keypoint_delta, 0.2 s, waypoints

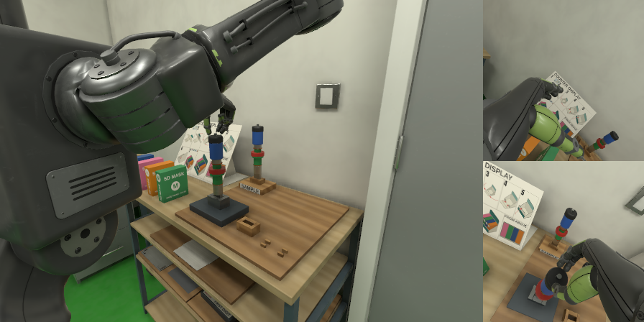R -85 113 727, -16 97 17, 69 -1 72, 29, tips 15 25 124, 24 68 125, 7 68 125, -10 40 66, -22 39 59. L -446 -7 844, 95 25 18, 17 3 -98, 96, tips 15 12 123, 21 -106 124, 4 -106 125, -13 -107 122, -28 -104 102. Base. Camera 1213, 0 29 96, 100 1 0

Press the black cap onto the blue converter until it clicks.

R491496508523504489512505478t500503500i500495500m500495500r500500499l500500499 L500500500499500500500500500 B500500500
